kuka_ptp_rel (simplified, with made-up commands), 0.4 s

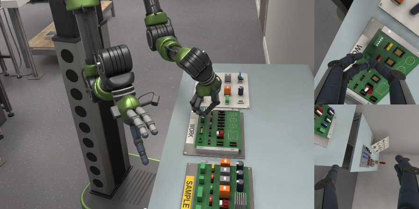R joints 44 6 129 1 -109 -1, 460 -582 257, 67 -62 -41, 30 -28 91, 126, tips 0 -75 146, 12 74 147, -12 74 147. L joints -48 29 74 -36 -107 -103, 466 -138 67, -18 4 -98, 74 67 -11, 6, tips 0 13 144, 12 -17 147, -12 -3 143. Torso joints 693. Base. Camera 775 -1138 787, -37 75 -54, 91 40 -8

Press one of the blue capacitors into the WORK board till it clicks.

R: PTP_REL {A1 -0.05, A2 -0.02, A3 0.05, A4 -0.03, A5 -0.03, A6 0.03}
L: PTP_REL {A1 3.59, A2 -13.07, A3 22.50, A4 0.57, A5 1.68, A6 -14.61}
L: GRIP(22.9)
L: SET_thumb({thumb_x 0.0, thumb_y 7.2, thumb_z 1.3})
L: SET_index({index_x 0.0, index_y -4.4, index_z -1.0})
L: SET_middle({middle_x 0.0, middle_y -16.2, middle_z 3.7})
